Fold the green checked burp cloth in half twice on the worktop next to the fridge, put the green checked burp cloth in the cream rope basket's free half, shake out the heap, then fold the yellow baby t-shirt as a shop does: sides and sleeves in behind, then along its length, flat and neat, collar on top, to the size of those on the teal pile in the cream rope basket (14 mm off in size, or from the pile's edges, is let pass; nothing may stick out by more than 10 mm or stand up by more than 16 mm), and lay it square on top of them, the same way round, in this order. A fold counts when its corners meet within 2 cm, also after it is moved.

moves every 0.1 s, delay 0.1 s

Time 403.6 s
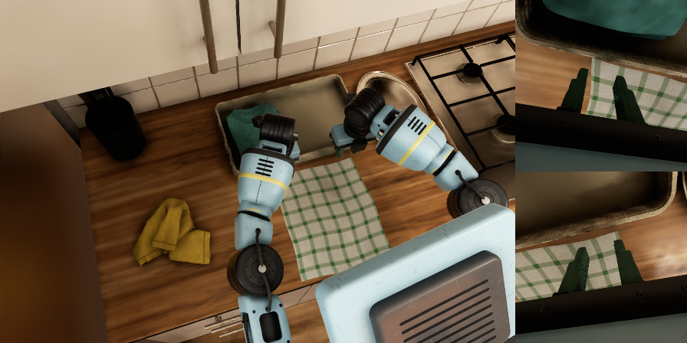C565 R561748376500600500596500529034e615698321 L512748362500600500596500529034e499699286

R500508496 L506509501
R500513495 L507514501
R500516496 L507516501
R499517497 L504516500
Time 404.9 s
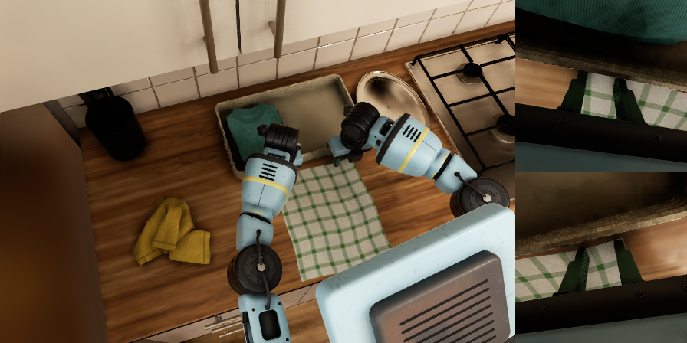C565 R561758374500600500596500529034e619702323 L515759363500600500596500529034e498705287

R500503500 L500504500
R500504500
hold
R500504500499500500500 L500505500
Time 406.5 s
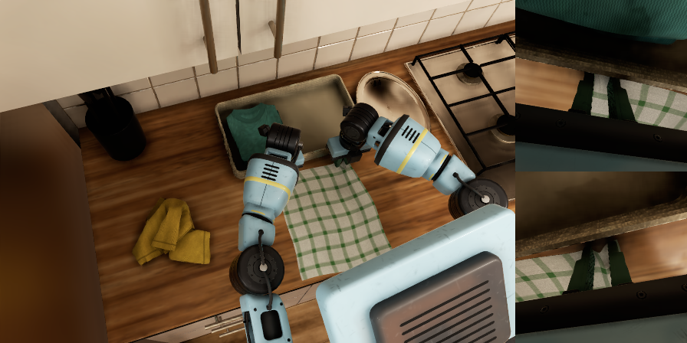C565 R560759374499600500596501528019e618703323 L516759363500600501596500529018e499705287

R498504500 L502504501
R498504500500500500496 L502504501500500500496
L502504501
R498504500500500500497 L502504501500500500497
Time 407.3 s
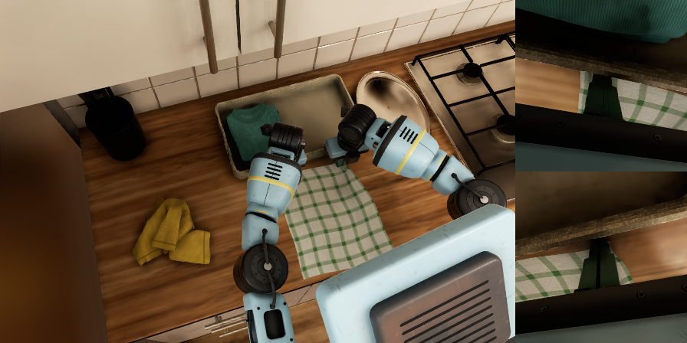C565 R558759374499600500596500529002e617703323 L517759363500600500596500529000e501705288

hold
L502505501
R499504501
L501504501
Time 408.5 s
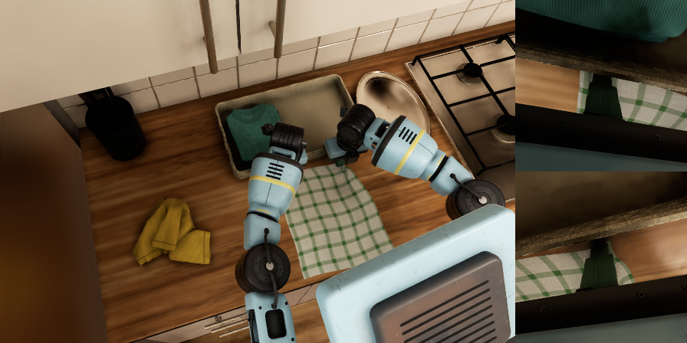C565 R558759374500600500596500529000e616703323 L518759363500600500596500529000e502705288

R499495500500499499532 L500496500500500500533
R500494500 L502494500
R500495499500500500536 L503494499500501500536
R500495499 L503496499
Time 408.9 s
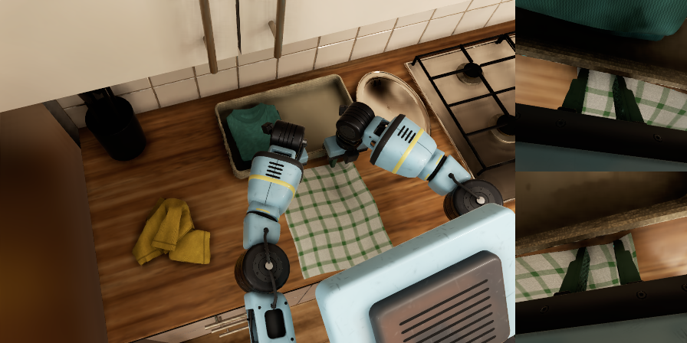C565 R558758373501600500596500529032e615703322 L518757364500600500596500529032e502705288

R499496499500500500518 L503496500500500500517
R499497499 L503497500
L502498500
hold
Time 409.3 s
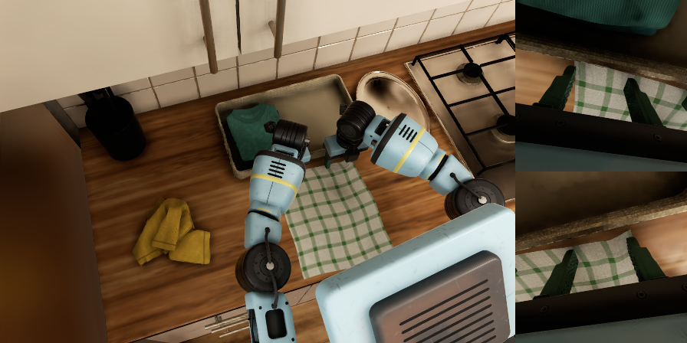C565 R557756373500600500596500529064e615702322 L520756363500600500596500529064e503704288

R500500500 L501500500
hold
hold
R500503501 L499503501
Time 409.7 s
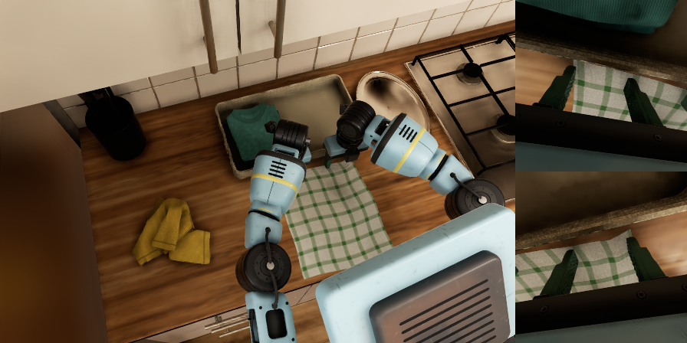C565 R557756373500600500596500529064e615702322 L520756363500600500596500529064e503704288

R501505501 L499505503
R501507501 L499507503
R502506502500501501500 L500506502
R501504501 L500504501
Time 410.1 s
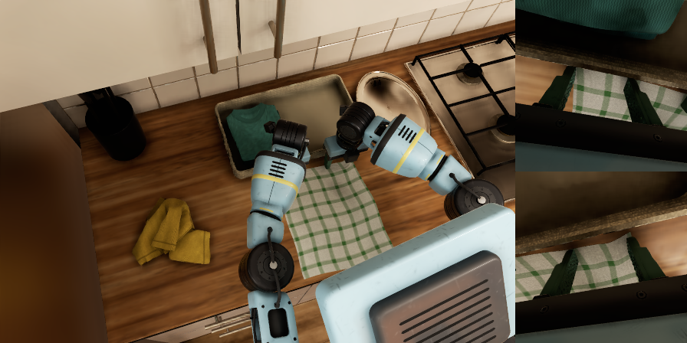C565 R558758373500600500596500529064e615703322 L520758364500600500596500529064e504705288

L500501501
hold
hold
hold
R500501500 L500502500
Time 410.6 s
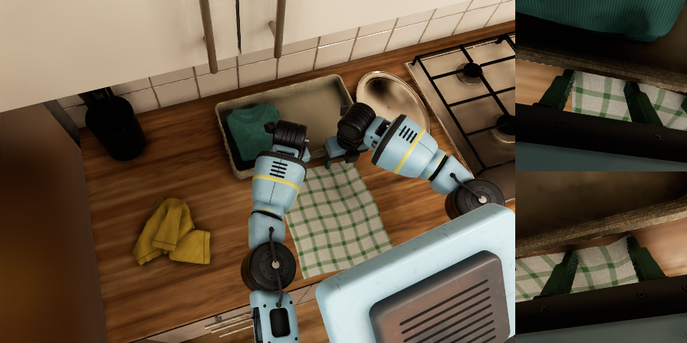C565 R558758374499600500596501528064e616703323 L520758365500600500596500529064e505706289

R500503500 L500503500
R500504500 L500503500
R500503500 L500503500
R500504500 L500504500
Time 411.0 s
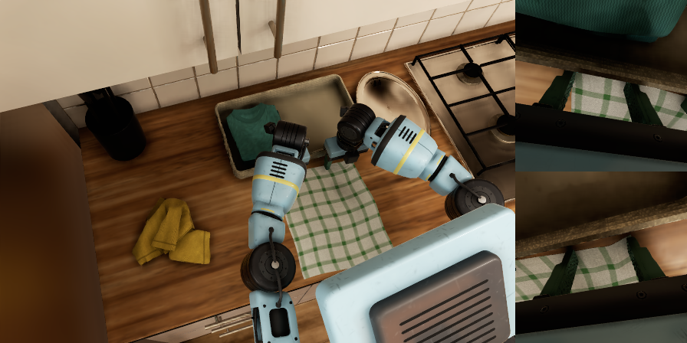C565 R558759374499600500596501528064e616704323 L520759365500600500596500529064e505706289

hold
hold
R500504501500500500494 L500505500499500500495
R499504500 L500504500
R499504500500500500495 L501504501500500500495
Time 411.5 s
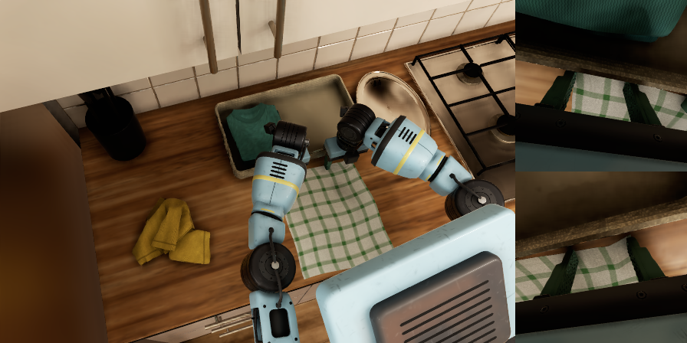C565 R558759374499600500596500528059e616704323 L520759364500600500596500529059e505706289

R499504500
R499504500499499500495 L501504501500500500495
R498504500
R498504500500500500494 L502504501499500500494
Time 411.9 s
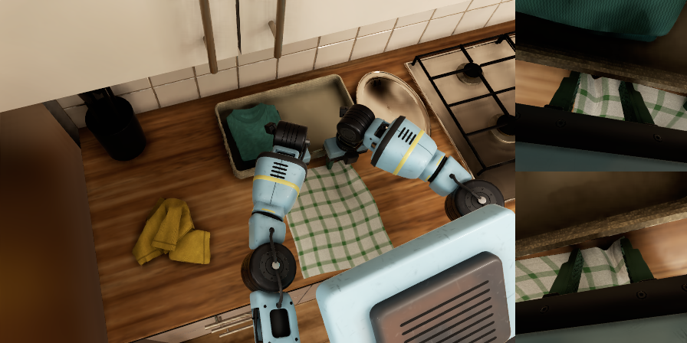C565 R558759373499600500596501529049e616704323 L520759365500600501596500529049e505706289

R498504500
R499504500500500500496 L502504501500500500496
R498504500
R498504500499500500494 L501504501499500500494
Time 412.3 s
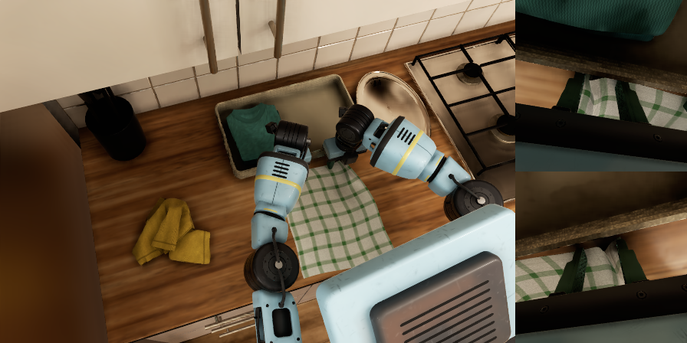C565 R557759373499600500596501529040e616704323 L521759365500600500596500529040e507706289

R498504500 L502504501
R498504500500500500495 L502504501500500500495
L502504501
R498504500500500500495 L501504501500500500495
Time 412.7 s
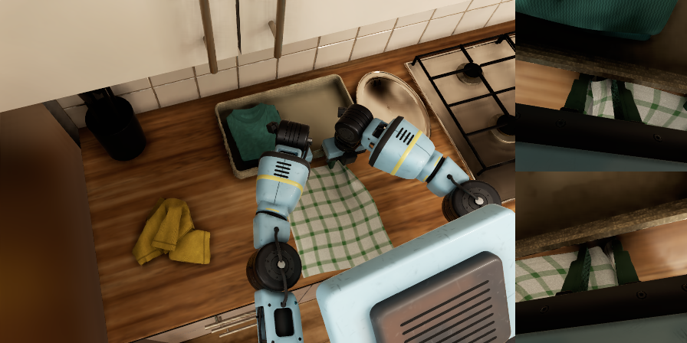C565 R556759373499600500596501529029e615704322 L522759365500600500596500529029e508707289

hold
R499504500500500500495 L501504501499500500495
R498504500 L502504501
R498504500499500500495 L502505501500500500495
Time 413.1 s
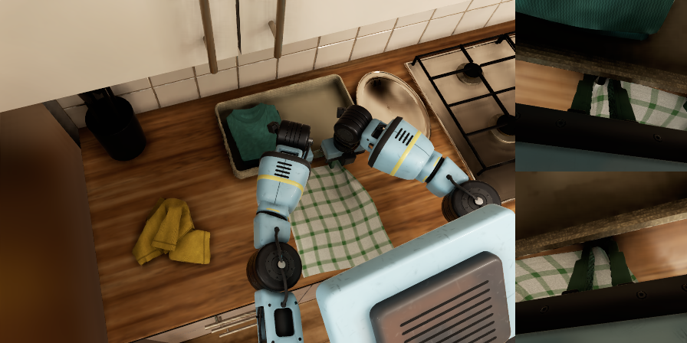C565 R556759373499600501596500529020e614704322 L522759365500600500596500529019e509707289

hold
R498504500500500499495 L501504501500500500495
hold
R498504500500500500497 L502504501499500500497
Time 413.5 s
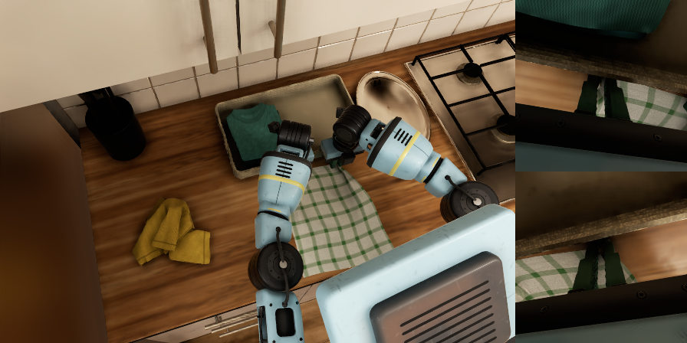C565 R555759373499600500596501529011e613704322 L522759365500600500596500529010e509707289

hold
R498504500499500500495 L502504501500500500495
hold
R498504499500500500500 L501505501
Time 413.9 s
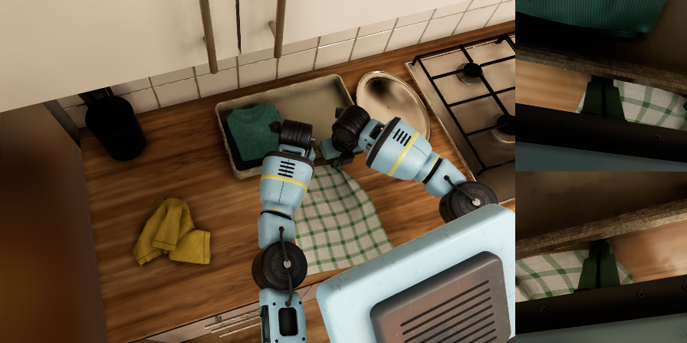C565 R555759373500600500596500529002e613704322 L523759365500600500596500529002e511707289

hold
R499505500 L501504501
hold
R499504500
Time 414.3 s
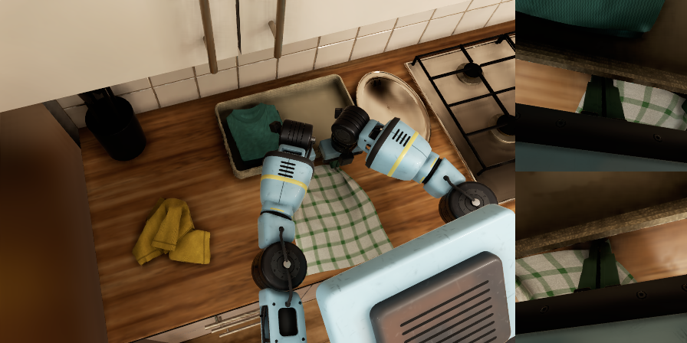C565 R554759372500600500596500529002e613704322 L523759366500600500596500529002e511707290

L501505501
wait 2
R499498500 L501499500
R499491500 L502492500500501499500
R500482499501500500500 L502483498501501499500
R501476496502500501500 L502476494503500500500
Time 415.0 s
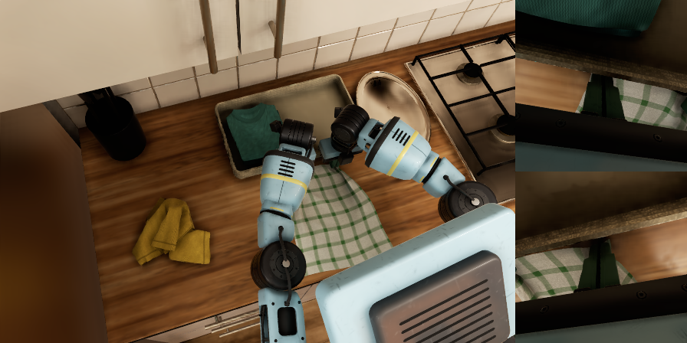C565 R554758373500600500596500529002e613704322 L524758366500600500596500529002e510706289

R502475493504500501500 L503475491504500501500
R503477491505500501500 L503477488504500501500
R504478489505500501500 L504478487505500501500
R504478487505500502500e522480500 L504477486505500501500
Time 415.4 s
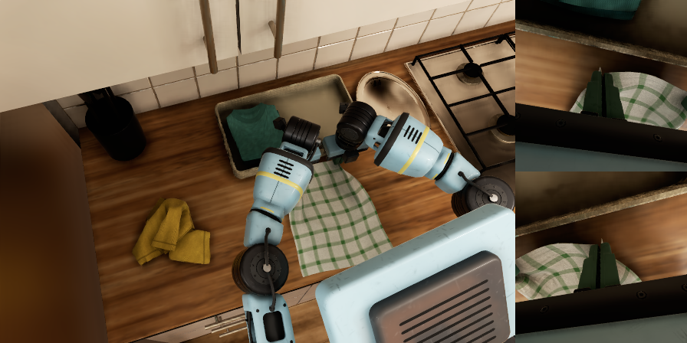C565 R555747370498600506596500529002e619697322 L525747362499600505596500528002e499698286

R504479485505500502500 L505479485505500502500
R505481483505500501500 L505481483506500502500
R506484482505500501500 L505484482506500501500
R506486481505500502500 L505485481505500501500
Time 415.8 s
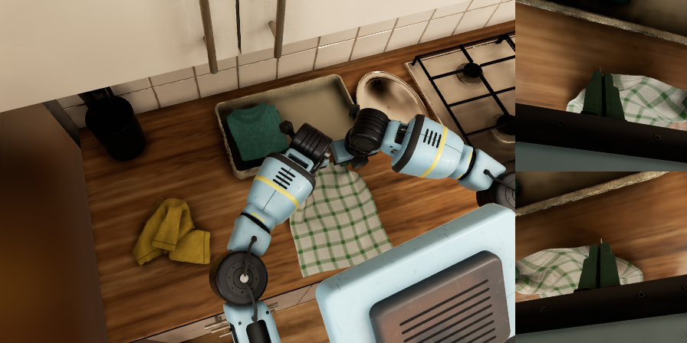C565 R557738363496599514596500529002e629689322 L527738355496599514596500528002e489690281

R506488480506500502500 L506487480505500502500
R506489479506500502500e519485495 L507488479506500502500
R506490477506500502500 L507490477506500501500
R507491476506500501500 L506492477506500501500e488485486
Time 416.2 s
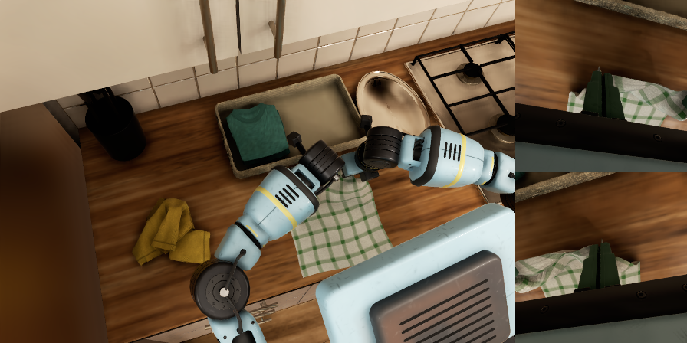C565 R560732354493597523596500529002e638683320 L530732346494597523596500528002e482683275

R507493477506500501500 L506494477506500502500e490486487
R507496477505500502500 L507496477506500502500
R507500477505500502500 L507500477506500502500
R507503477505500501500 L507503477505500502500
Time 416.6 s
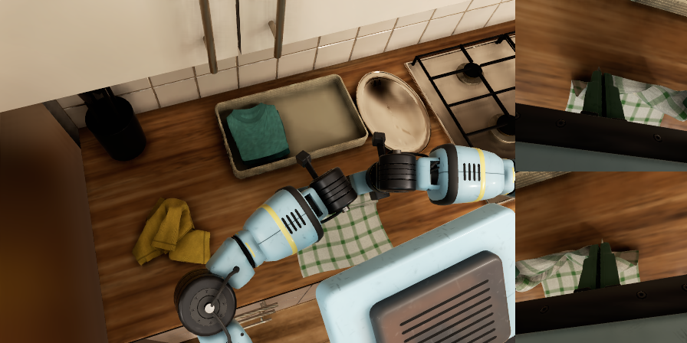C565 R563729344490594532596500529002e645678318 L532729336491594533596499528002e477678269

R506506477505500501500 L507505477505500501500
R506508477505500502500 L507507477505500501500
R507509477506500502500 L507510477505500502500
R507510477506500501500e504494496 L507511478505500502500e500494496
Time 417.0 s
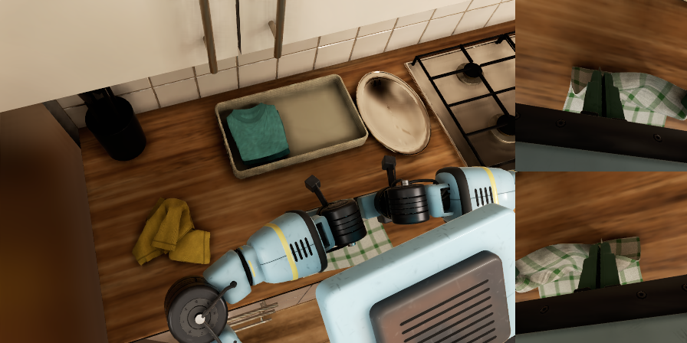C565 R566732334488591540596500529002e650677317 L535731326489591541596499528002e474676266

R507512479505500501500e501495497 L507511479505500501500e501494496
R506513480504500501500e500498499 L506512480504500501500
R505515482503500501500e498500500 L505515482504500501500
R505517482503500501500 L506518482504500501500
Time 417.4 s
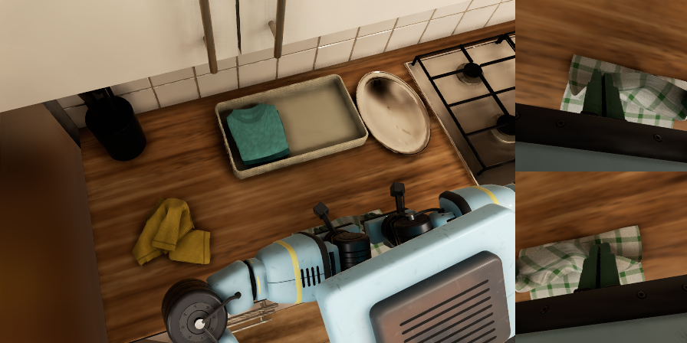C565 R569737324486587548596500529002e651675316 L538737316487587547596499528002e474674264

R505519483504500501500 L506519483503500501500
R505519484504500501500 L505519484503500501500
R504519486503500500500 L504518486503500501500
R503516488502500500500 L503516488502500501500
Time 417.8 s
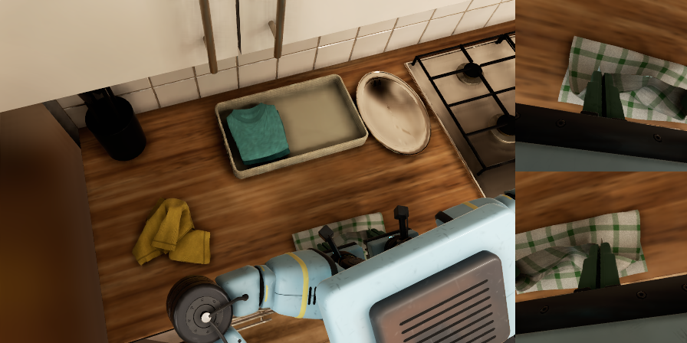C565 R571744317484584552596500529002e648676317 L541745309485584552596499528002e476675267

R502512492 L503512492
R502509495501500500500 L502509495501500500500
R501505497 L501505497
hold
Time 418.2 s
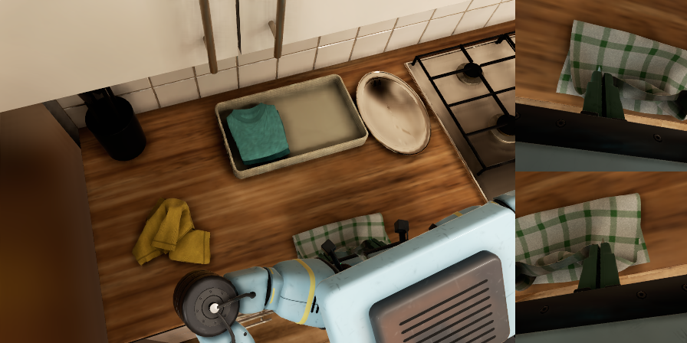C565 R572750313484582554596500529002e645678318 L542750305485582554596499528002e478677269

hold
hold
hold
R500495503501500500500 L499495503501500501500
R499490506502500501500 L498490505502500501500
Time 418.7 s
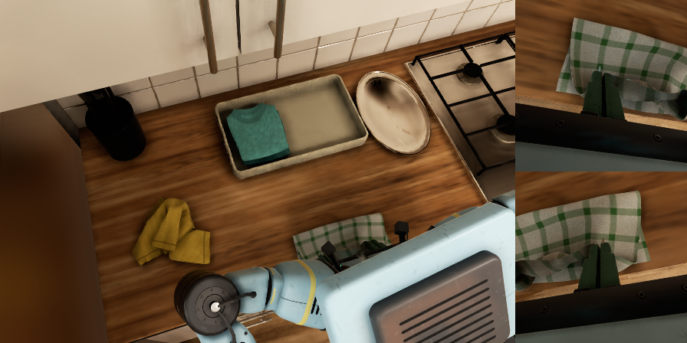C565 R572751313484582554596500529002e644678318 L542751304485582555596499528002e478677270

R498486509503500501500e505491495 L498486508503499501500
R497484512503500501500 L497483511503499501500
R496483514503500501500 L496482512503500501500
R496483514504500501500e506501500 L496483513504500502500
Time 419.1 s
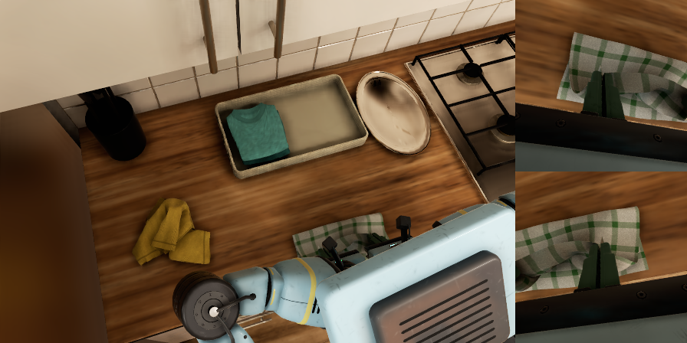C565 R571745316483580558596500529002e647675317 L541745308483580557596500529002e478675268

R495484514504500501500e505507503 L496485513504500502500e496504500
R496485515504500501500e504505502 L496485514504500501500e494506501
R495486517505500501500 L495486516505500501500
R495486517505500501500 L495486516505500502500
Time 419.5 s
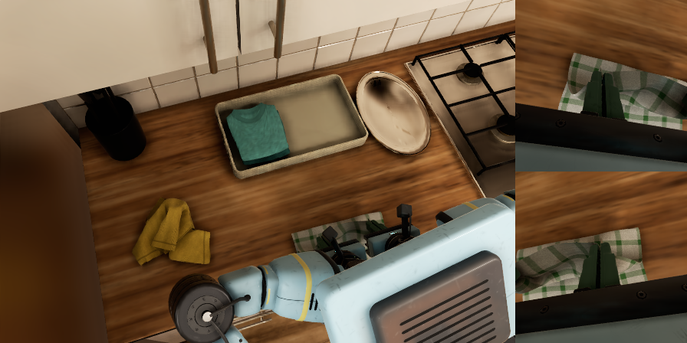C565 R570739322481577561596500529002e649677317 L539739313481577561596500529002e476675267

R495487517505500502500 L495487516505500502500
R495487517506500502500 L495487517506500502500
R496489517505500501500 L495490517505500501500
R496491515504500501500 L495491515504500501500
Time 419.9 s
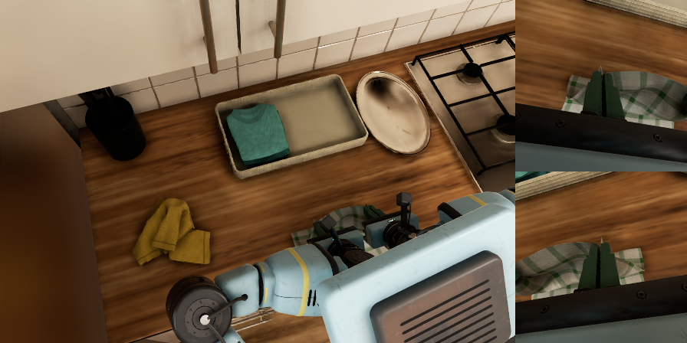C565 R567732329480572567596500529002e650676317 L537732320479571567596500529002e476674266

R497494511504500501500 L496494511503500501500
R498496507 L498495508503500501500
R499498504 L499498504
hold
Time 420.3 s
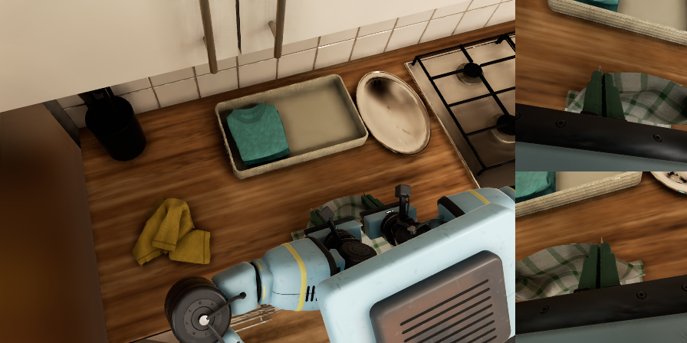C565 R566729335479567571596500529002e650676317 L535729326478567571596500529002e475674265

R500500500 L500500500
hold
R499500500 L500500501
R498500504e499498499 L499500504
R498500508501500500500e500499499 L498500508
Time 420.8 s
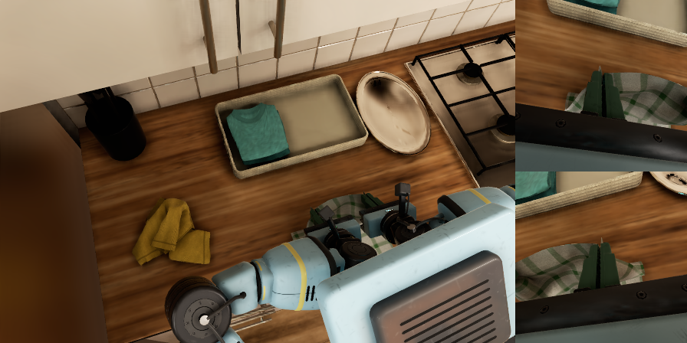C565 R565729336479567571596500529002e650676317 L535729327478566572596500529002e475674265

R497499512e500502501 L496499513
R495499516501500501500e499503502 L495499516501500500500
R494499517501500501500 L495500517
R495500517502500500500 L495501516501500500500
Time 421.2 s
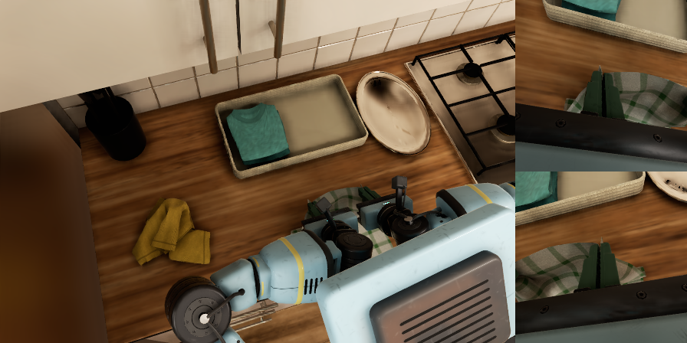C565 R564728340478566572596500529002e650677317 L534728331478566572596500529002e475675266

R496500515 L495499515
R496499512501500501500 L496499513501500500500
R497499509 L497499510
R498500507 L498500506
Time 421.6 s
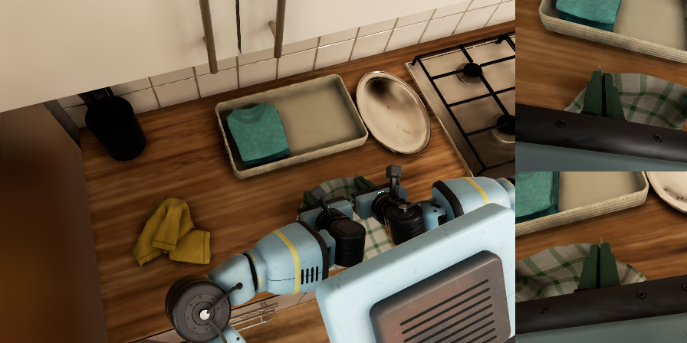C565 R562728347478565573596500529002e649678318 L532728339478565573596500529002e475676267

R499500504 L499500503
hold
hold
hold
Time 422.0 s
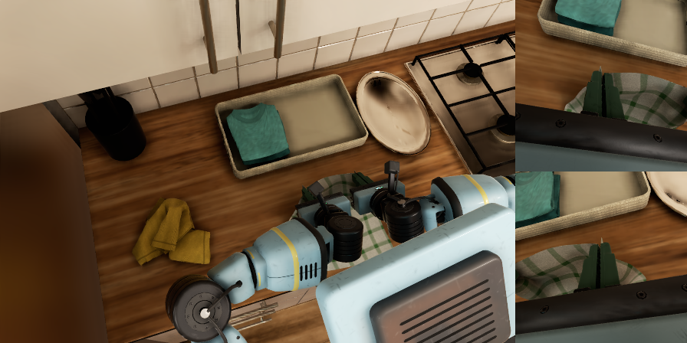C565 R561728349478564573596501529002e649679318 L531728340478565573596500529002e475677267

hold
hold
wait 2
R501500495501500500500 L502500495501500500500
R503500489 L503500490
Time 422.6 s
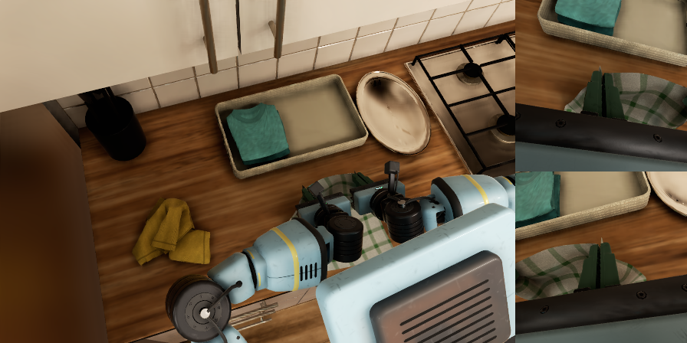C565 R561728349478564573596501529002e649679318 L531728340478565573596500529002e475677267

R505499484502500500500e501494497 L505499484502500501500
R506499482e501493496 L506499481502500501500
R506500481501500500500e500495497 L506500481502501500500e502493496
R506500481502500500500e500496498 L505500481502500500500
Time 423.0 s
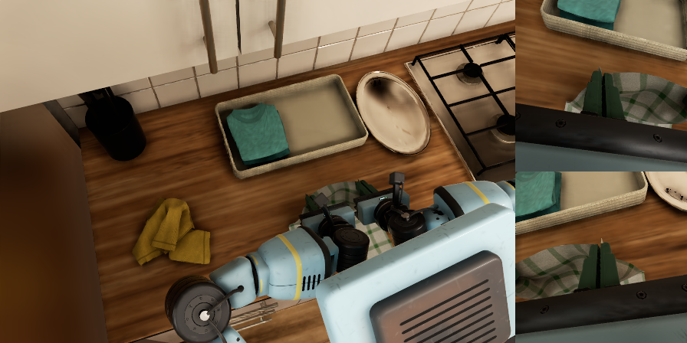C565 R563728343477562575596500529002e650677317 L533728334477563574596500529002e475676266

R505500481e498496498 L506500482502500501500
R505502482501500500500e497496498 L506501482
R505503483501500500500 L506502482501500501500
R505504483501500500500 L505505483501500500500
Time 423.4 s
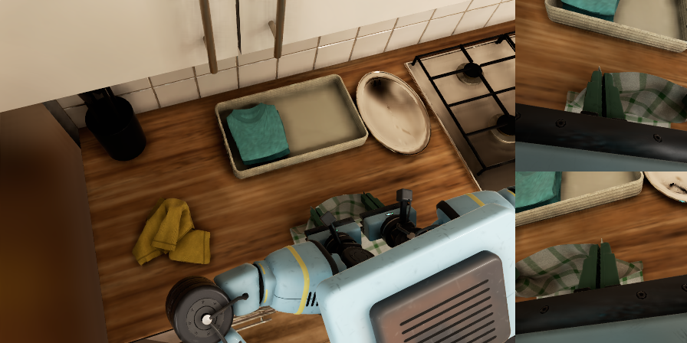C565 R566728335477561576596500529002e649675316 L536728326477561576596500529002e476673265

R505508483501500500500 L505509484501500500500
R505512484501500500500 L505512484501500500500
R505514485 L505514485
R504515486501500500500e490502502 L504515487
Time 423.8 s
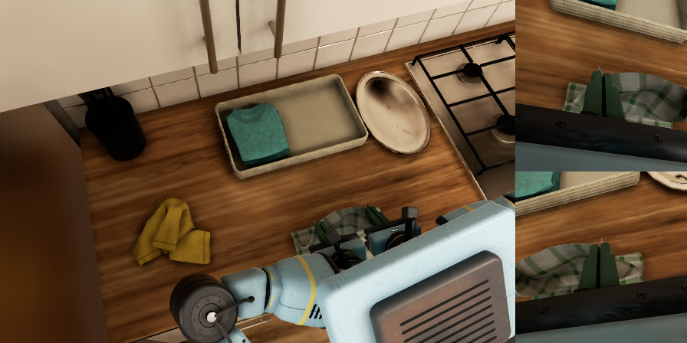C565 R568731327477559577596500529002e647675317 L538732318477559577596500529002e478673267

R503516488e488503502 L503516488500500500500
R503516489e489505503 L503516489
R503516491 L503515491
R503515493 L502514493
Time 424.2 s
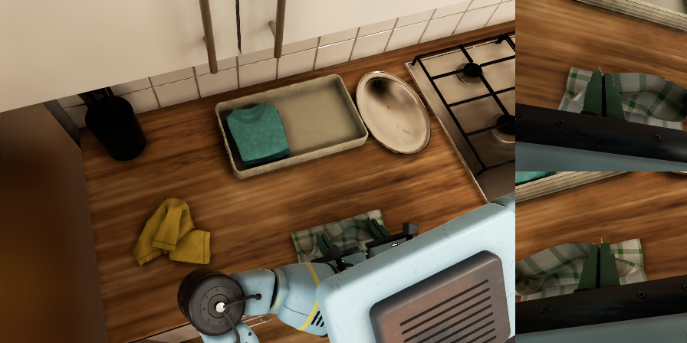C565 R569738322477558578596500529002e643677318 L539738313477559578596500528002e481675270

R501511495 L502511495
R501508497 L501508496
L500504498
R500501499
